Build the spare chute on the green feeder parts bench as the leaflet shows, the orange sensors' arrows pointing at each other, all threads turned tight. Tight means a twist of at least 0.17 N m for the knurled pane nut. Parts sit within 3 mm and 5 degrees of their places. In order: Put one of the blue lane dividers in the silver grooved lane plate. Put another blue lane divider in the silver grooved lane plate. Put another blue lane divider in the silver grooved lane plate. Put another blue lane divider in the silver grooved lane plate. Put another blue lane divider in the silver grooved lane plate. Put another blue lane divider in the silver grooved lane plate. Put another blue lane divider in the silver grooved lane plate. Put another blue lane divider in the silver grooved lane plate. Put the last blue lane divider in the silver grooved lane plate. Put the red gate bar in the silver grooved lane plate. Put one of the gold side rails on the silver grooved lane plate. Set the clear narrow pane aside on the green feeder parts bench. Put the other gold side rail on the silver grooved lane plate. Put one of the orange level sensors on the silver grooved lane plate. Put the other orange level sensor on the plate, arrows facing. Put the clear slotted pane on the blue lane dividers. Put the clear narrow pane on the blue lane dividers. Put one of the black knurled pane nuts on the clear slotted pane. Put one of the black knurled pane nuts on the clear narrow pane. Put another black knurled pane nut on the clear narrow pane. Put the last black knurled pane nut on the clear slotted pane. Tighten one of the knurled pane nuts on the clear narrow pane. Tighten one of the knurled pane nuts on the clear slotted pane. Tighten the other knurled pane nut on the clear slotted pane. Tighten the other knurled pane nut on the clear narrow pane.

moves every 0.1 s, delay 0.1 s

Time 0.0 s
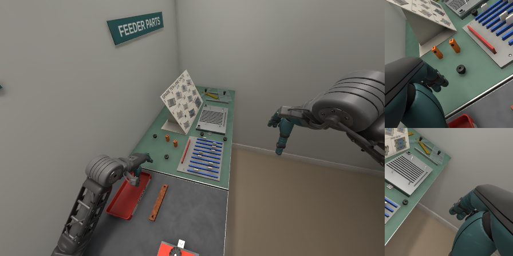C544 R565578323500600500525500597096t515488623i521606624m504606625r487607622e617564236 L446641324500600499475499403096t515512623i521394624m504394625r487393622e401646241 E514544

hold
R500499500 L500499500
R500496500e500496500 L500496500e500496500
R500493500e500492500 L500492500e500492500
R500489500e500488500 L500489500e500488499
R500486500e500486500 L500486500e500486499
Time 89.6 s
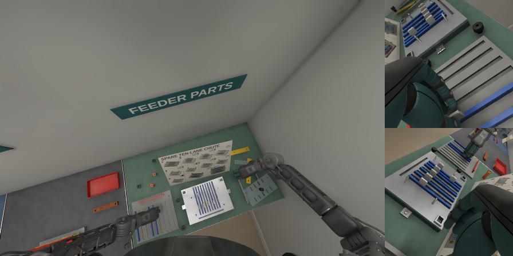C569 R576707260500600500407500463042t515519624i521575625m504576625r488576622e627612203 L443733201490599497405490472013t515467625i522440625m504439625r487439622e376608189 E500569

hold
hold
L500500500
Lt500494499i499504500m500505500r500505500
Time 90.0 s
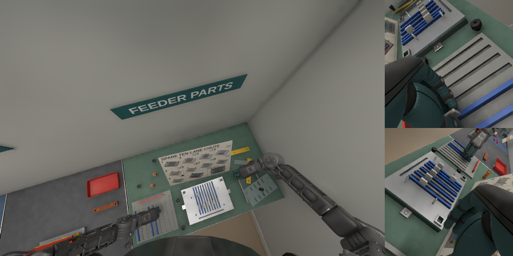C569 R576707260500600500407500463042t515519624i521575625m504576625r488576622e627612203 L443734201490599497405490472012t515467625i522440625m504439625r487439622e376608189 E500569

hold
Lt500498500i500501500m499500500
Lt501495498i500502499m500500499
Lt501488497i500506498m500502499
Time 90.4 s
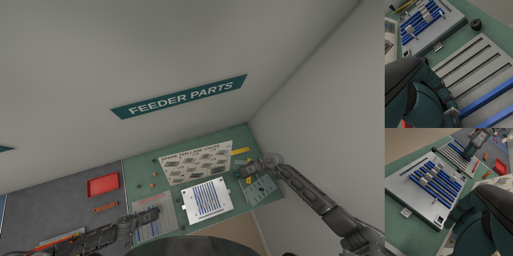C569 R576707260500600500407500463042t515519624i521575625m504576625r488576622e627612203 L443734201490599497405490472005t515462624i521443625m504442625r487444622e376608189 E500569

Lt502483494i499509497m500505498r500502500
L500499500t501486495i499509497r500504500
L500493500i499510496m500505498
L500485500
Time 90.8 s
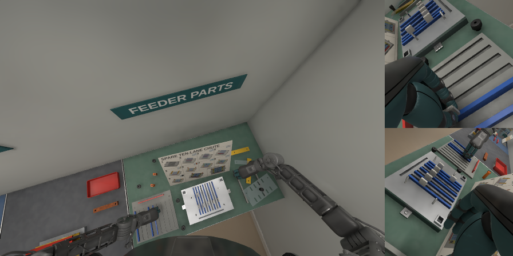C569 R576707260500600500407500463042t515519624i521575625m504576625r488576622e627612203 L443733201490599497405490472000t515459623i520443625m504443625r487447622e375607190 E500569

L500474500m501505498
L500468500
L500469500
L501474500
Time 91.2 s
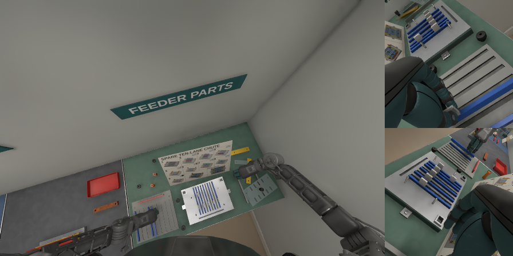C569 R576707260500600500407500463042t515519624i521575625m504576625r488576622e627612203 L443721201490599497405490472000t515459623i520444625m504443625r487448622e370599191 E500569

L501485499
L500494500
hold
hold
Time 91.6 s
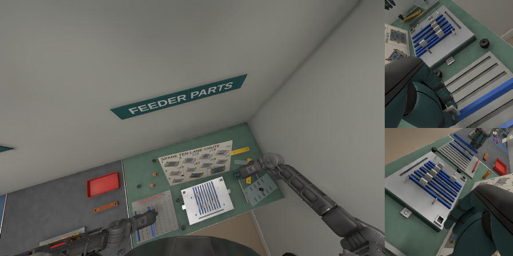C569 R576707260500600500407500463042t515519624i521575625m504576625r488576622e627612203 L443717201490599497405490472000t515459623i520444625m504443625r487448622e368596192 E500569

L512501504500500499500
L526501510500499498500
L540500515500499497500
L545500517501500497500
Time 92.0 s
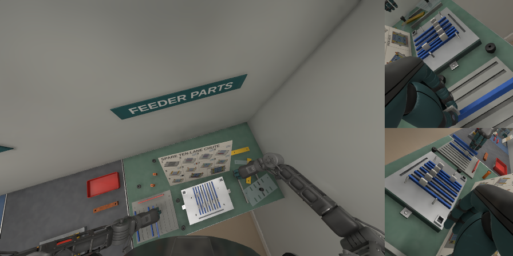C569 R576707260500600500407500463042t515519624i521575625m504576625r488576622e627612203 L453718204493600497405492471000t515459623i520444625m504443625r487448622e371602194 E500569

L548500519501500497500
L548500519501500497500e520530514
L548500519501500497500
L548500519501500497500
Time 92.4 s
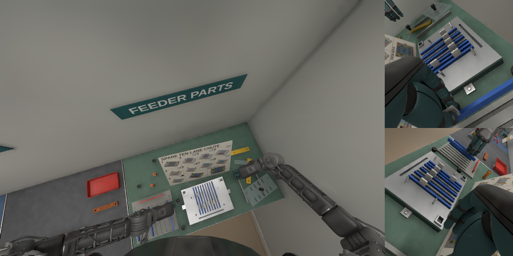C569 R576707260500600500407500463042t515519624i521575625m504576625r488576622e627612203 L473718212497600499404497471000t515459623i520444625m504443625r487448622e379614199 E500569

L549500518500500497500
L549500518501500497500
L548500519501500497500
L548500518501500497500
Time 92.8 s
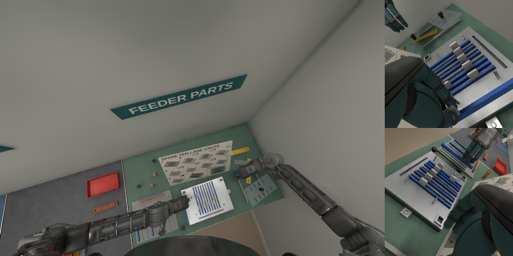C569 R576707260500600500407500463042t515519624i521575625m504576625r488576622e627612203 L494718220501600500404501471000t515459623i520444625m504443625r487448622e391626203 E500569

L548500519501500497500
L548501518501500497500
L542507516500500497500
L535514514499499497500
